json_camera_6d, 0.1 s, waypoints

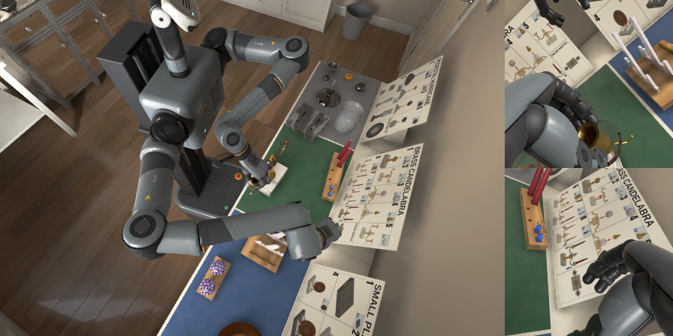R 205 209 762, 0 46 89, 89 -40 21, 60, tips 16 8 124, 27 85 124, 6 85 125, -13 40 66. L 10 46 883, -1 44 90, -86 -45 22, 28, tips 17 -25 124, 25 -68 125, 6 -69 124, -13 -40 66. Base. Camera 996, 0 -45 -89
{"right": {"position": [0.205, 0.209, 0.762], "rotation": [-0.453, -0.794, 0.406, 0.892, -0.403, 0.207], "gripper": 0.060, "thumb": [0.016, 0.008, 0.124], "index": [0.027, 0.085, 0.124], "middle": [0.006, 0.085, 0.125], "ring": [-0.013, 0.040, 0.066]}, "left": {"position": [0.010, 0.046, 0.883], "rotation": [-0.505, 0.774, -0.383, -0.863, -0.455, 0.219], "gripper": 0.028, "thumb": [0.017, -0.025, 0.124], "index": [0.025, -0.068, 0.125], "middle": [0.006, -0.069, 0.124], "ring": [-0.013, -0.040, 0.066]}, "base": [0.000, 0.000, 0.000]}

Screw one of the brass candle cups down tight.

{"right": {"position": [0.205, 0.208, 0.762], "rotation": [-0.453, -0.794, 0.406, 0.892, -0.403, 0.207], "gripper": 0.061, "thumb": [0.016, 0.008, 0.124], "index": [0.027, 0.085, 0.124], "middle": [0.006, 0.084, 0.125], "ring": [-0.013, 0.040, 0.066]}, "left": {"position": [0.011, 0.046, 0.883], "rotation": [-0.673, 0.665, -0.323, -0.739, -0.609, 0.288], "gripper": 0.018, "thumb": [0.017, -0.030, 0.124], "index": [0.024, -0.062, 0.125], "middle": [0.006, -0.064, 0.124], "ring": [-0.013, -0.040, 0.066]}, "base": [0.000, 0.000, 0.000]}
